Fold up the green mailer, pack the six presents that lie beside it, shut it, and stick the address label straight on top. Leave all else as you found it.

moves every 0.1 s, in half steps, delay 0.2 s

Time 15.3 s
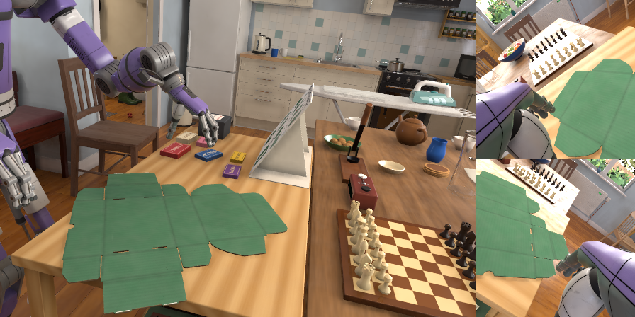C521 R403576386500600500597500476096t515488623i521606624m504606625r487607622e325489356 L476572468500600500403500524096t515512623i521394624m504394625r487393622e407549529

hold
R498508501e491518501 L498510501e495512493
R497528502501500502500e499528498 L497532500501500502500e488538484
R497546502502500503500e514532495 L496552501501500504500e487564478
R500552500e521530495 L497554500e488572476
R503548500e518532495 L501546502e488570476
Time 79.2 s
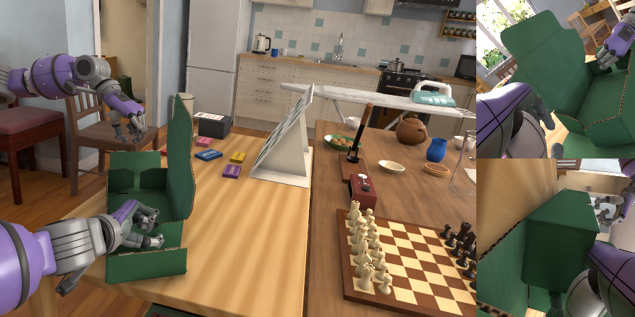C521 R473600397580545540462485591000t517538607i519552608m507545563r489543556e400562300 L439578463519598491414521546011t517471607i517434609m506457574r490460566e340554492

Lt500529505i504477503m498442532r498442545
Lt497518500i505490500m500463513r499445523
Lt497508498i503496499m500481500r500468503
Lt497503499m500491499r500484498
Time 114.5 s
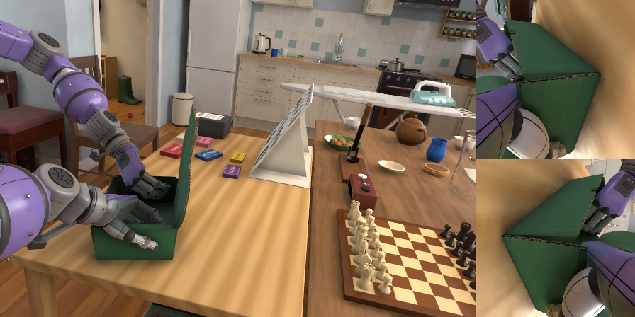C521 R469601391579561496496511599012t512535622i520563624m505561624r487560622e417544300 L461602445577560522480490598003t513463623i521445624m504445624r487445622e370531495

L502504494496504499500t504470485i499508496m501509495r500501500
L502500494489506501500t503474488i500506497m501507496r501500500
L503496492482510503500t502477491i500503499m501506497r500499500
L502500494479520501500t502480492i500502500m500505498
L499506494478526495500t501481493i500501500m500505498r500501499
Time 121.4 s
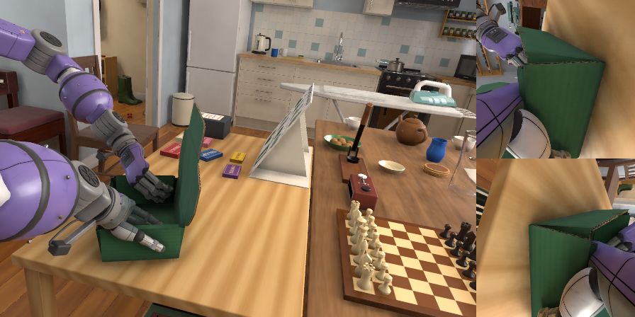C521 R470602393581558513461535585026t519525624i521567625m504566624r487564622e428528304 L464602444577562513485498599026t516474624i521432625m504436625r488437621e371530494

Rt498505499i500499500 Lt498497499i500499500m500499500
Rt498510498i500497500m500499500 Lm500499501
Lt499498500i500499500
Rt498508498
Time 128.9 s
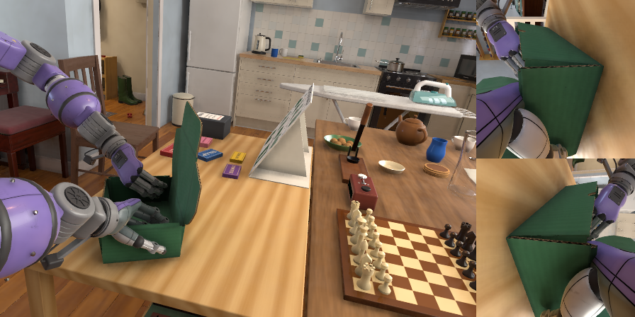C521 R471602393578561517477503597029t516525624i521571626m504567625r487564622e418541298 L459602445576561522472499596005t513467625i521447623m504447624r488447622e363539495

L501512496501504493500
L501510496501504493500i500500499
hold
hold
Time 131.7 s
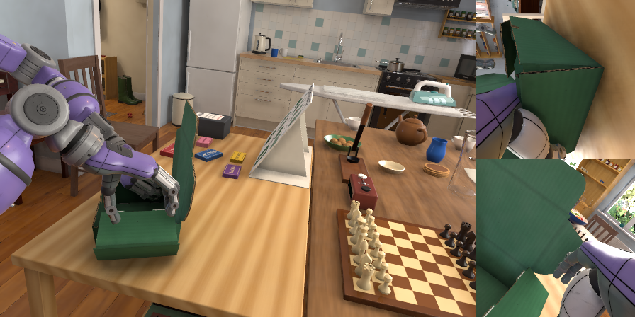C521 R466575380515599505593484532073t515503624i521591625m504591625r487591621e400570317 L460602444575561524471498596005t513466624i521445623m504446624r487446621e362540494

R484498582496512515500
R489500553498506509500
hold
hold
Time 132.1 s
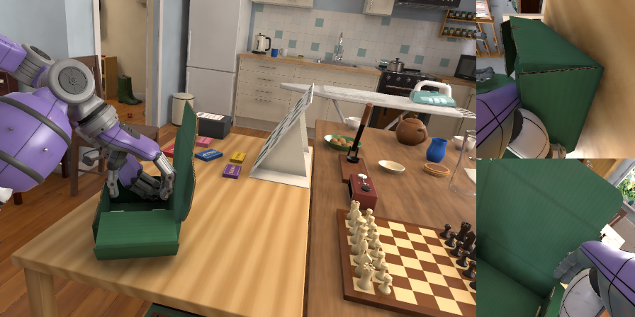C521 R461575396502600500597498523073t515503624i521591625m504591625r487591621e407569336 L460602444575561524472498596005t512466624i521445623m504446624r487446621e362540494

R501500498500500500500
Lt501486495i499503499
R500504503
R499526517506500502500
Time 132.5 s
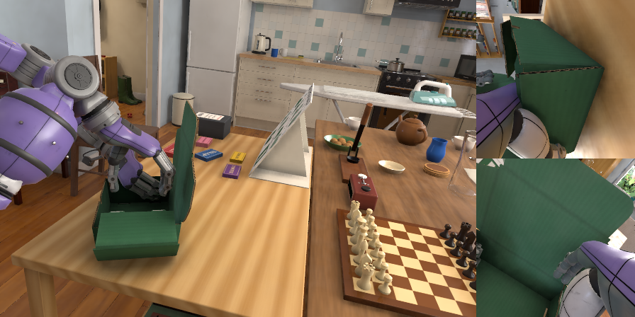C521 R460575399500600500597500523073t515503624i521591625m504591625r487591621e407569339 L460602444575561524472498596005t512466624i521445623m504446624r487446621e362540494

R496550530510500503500
R500562523513500503500
R506560502513500503500
R514538470509500502500
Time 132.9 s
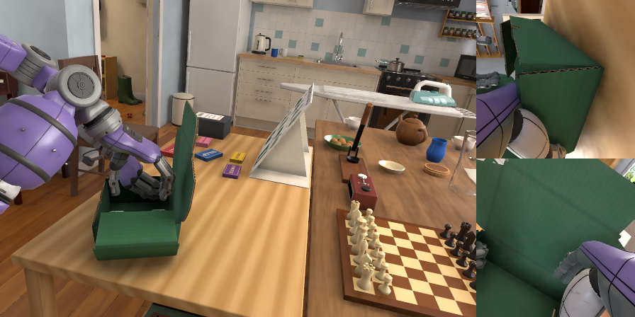C521 R460580402499600503597500522073t515503624i521591625m504591625r487591621e404571340 L460602444575561524472498596005t512466624i520446623m504446624r487446621e362540494

R517514447
R515500443500500500500e500494452
R513500449496500499500
R513498454490500497500
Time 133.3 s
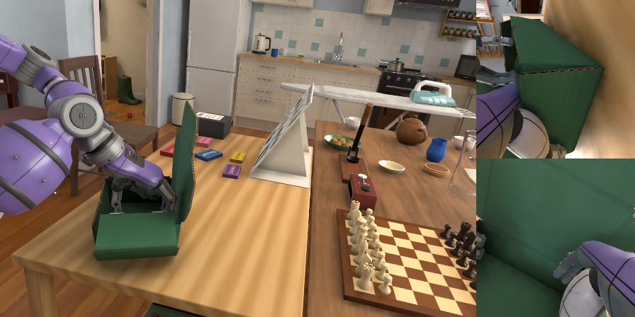C521 R462588398498600509597500523073t515503624i521591625m504591625r487591621e400574333 L460602444575561524472498596005t512466624i520446623m504446624r487446621e362540494

R510498465485500496500
R507498478
hold
Rr500501501
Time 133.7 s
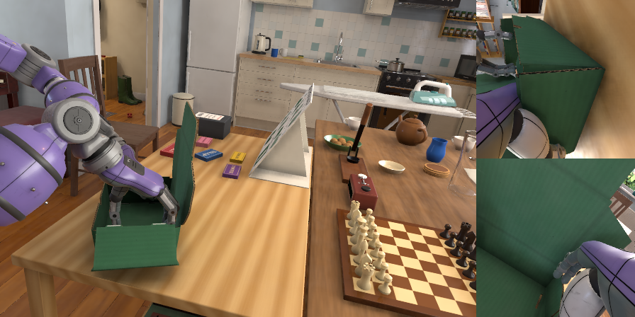C521 R464587388499600503597500523073t515503624i521591625m504591625r488591621e401572326 L460602444575561524471498596005t512466624i520446623m504446624r487446622e363540494

R500500503499500502500 Lt501487496
hold
Rr500499500
hold
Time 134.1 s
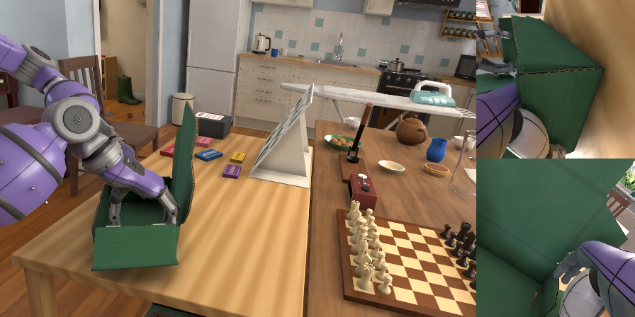C521 R465587387500600501597500523073t515503624i521591625m504591625r488592622e401572326 L460602444575561524471498596005t512466624i520446623m504446624r487446622e362540494

hold
R501502498
R500502497
hold
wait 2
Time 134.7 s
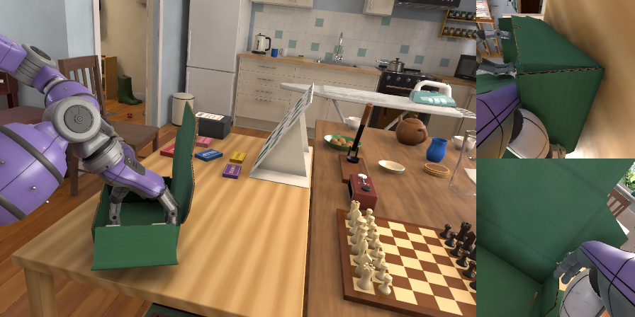C521 R465587386499600501597500523073t515503624i521591625m504591625r488591622e401572326 L460602444575561524471498596005t512466624i520446623m504446624r487446622e362540494

R498504503498496499500 L499504504t501493498i500502499m500501499r500501500
R492506507497492498500 L499498504t500501500i500501500m500501500r500501500
R493506505 L500494503i500499500m500499500r500499500
R498506503t500503500i500496500m500497500r500498500 L500492503t500501500i500498500m500498500r500498500
R500508500t500505500i500494500m500495500r500496500 L502494501t500501500i500497500m500497500r500497500
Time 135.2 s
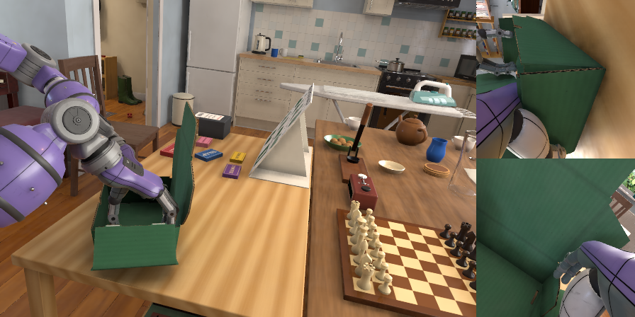C521 R464588387500600500597500525073t515503624i521591625m504591625r488591622e401572325 L459602444575561524471498596007t512467624i520446623m504445624r487446622e362540495

R500508500t500505500i500494500m500495500r500496500
R500508500499500502500t500505500i500496500m500495500r500496500 Lt499500499m500499500
R500510500t500505500r500496500 L500500500
R500512500t500508500i500495500
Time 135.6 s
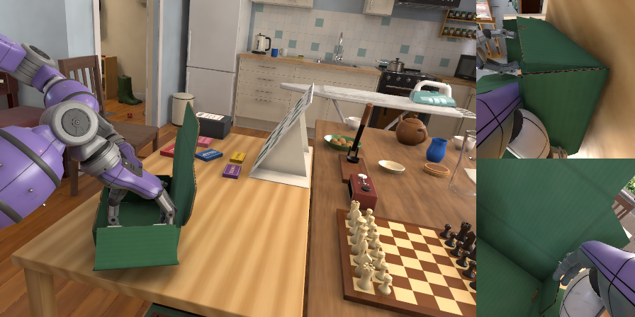C521 R464589387500600500596500526065t515505624i521585625m504586625r488588622e400572325 L460601444576560524472498596013t512470625i520442624m504442625r487443622e362540495

R498514499t501516499i500491499m500496499
Rt501520498i500489499m500494499 Lt500499500
R498512499t501514499i500496500m500496500
R503512500t500495501i500507501m500502501r500499500 Lt500498500
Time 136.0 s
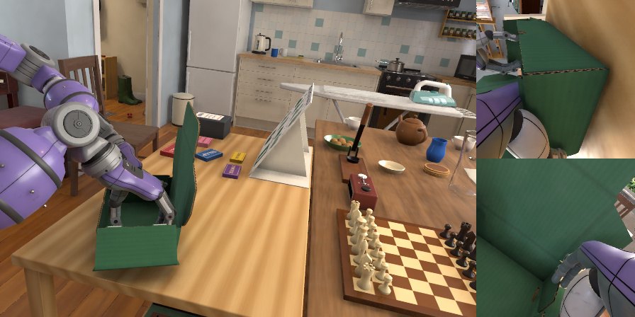C521 R464589387500600499596501526054t515512624i521579625m504583625r488584622e400572325 L460601444577560524472498596014t512470624i520441624m504442625r487443622e361540495

Rt500485502i500509501m500504501 Li500502499
Rt500487501
hold
Ri500501500m500501500 L500500500i500503499
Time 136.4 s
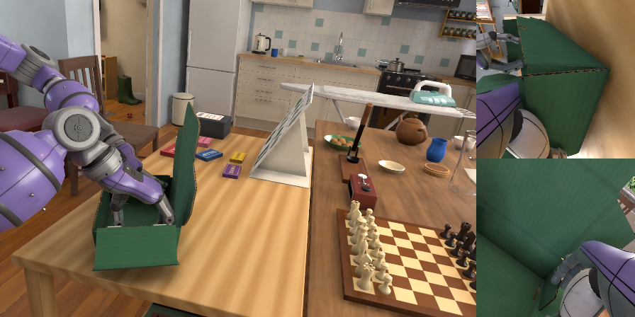C521 R464591387499600499597501526051t516515625i521580625m504581625r488584622e400572325 L460601444577560523472498596014t512470624i520441624m504442625r487443622e361540495

Rt498498499
Rt498496499i500502500m500502500r500501500
R497494500500504500500t498490499i500507500m500507500r500507500 Lt500498499i499504499
R494486501500508500500t497488500i500508500m500508500r500508500 Lm500501499
R493484499500504500500t497489500
